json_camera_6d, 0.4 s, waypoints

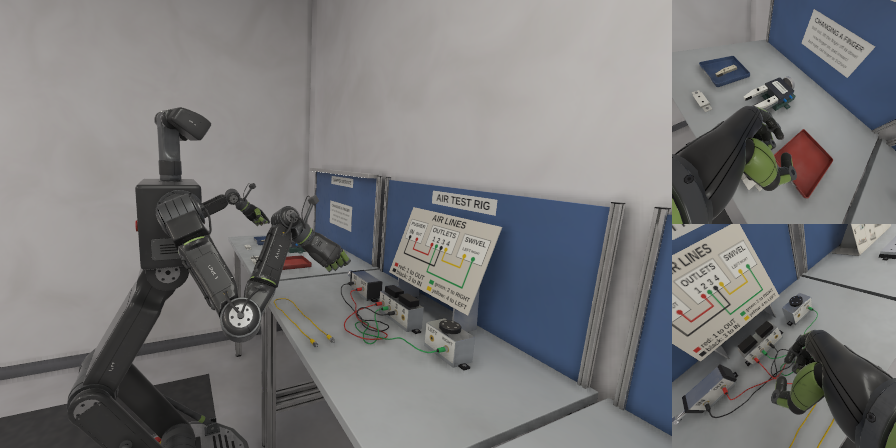R 4 115 1072, 27 53 80, 80 34 -49, 12, tips 17 28 107, 17 66 108, 6 43 74, -10 40 66, -22 39 60. L -337 1 1724, 70 71 -6, -6 -3 -100, 12, tips 17 -28 106, 18 -66 107, 6 -44 74, -10 -40 66, -22 -40 59. Base. Camera 535, 4 -98 -18
{"right": {"position": [0.004, 0.115, 1.072], "rotation": [0.531, -0.779, 0.334, 0.802, 0.335, -0.494], "gripper": 0.012, "thumb": [0.017, 0.028, 0.107], "index": [0.017, 0.066, 0.108], "middle": [0.006, 0.043, 0.074], "ring": [-0.010, 0.040, 0.066], "little": [-0.022, 0.039, 0.060]}, "left": {"position": [-0.337, 0.001, 1.724], "rotation": [0.709, -0.705, -0.020, -0.059, -0.031, -0.998], "gripper": 0.012, "thumb": [0.017, -0.028, 0.106], "index": [0.018, -0.066, 0.107], "middle": [0.006, -0.044, 0.074], "ring": [-0.010, -0.040, 0.066], "little": [-0.022, -0.040, 0.059]}, "base": [0.000, 0.000, 0.000]}

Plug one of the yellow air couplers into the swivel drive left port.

{"right": {"position": [0.005, 0.116, 1.070], "rotation": [0.531, -0.779, 0.332, 0.802, 0.337, -0.493], "gripper": 0.012, "thumb": [0.017, 0.027, 0.106], "index": [0.017, 0.067, 0.107], "middle": [0.006, 0.043, 0.074], "ring": [-0.010, 0.040, 0.066], "little": [-0.021, 0.039, 0.060]}, "left": {"position": [-0.336, 0.000, 1.722], "rotation": [0.710, -0.704, -0.021, -0.059, -0.029, -0.998], "gripper": 0.012, "thumb": [0.017, -0.027, 0.106], "index": [0.018, -0.066, 0.107], "middle": [0.006, -0.044, 0.074], "ring": [-0.010, -0.040, 0.065], "little": [-0.021, -0.039, 0.059]}, "base": [0.000, -0.055, 0.000]}
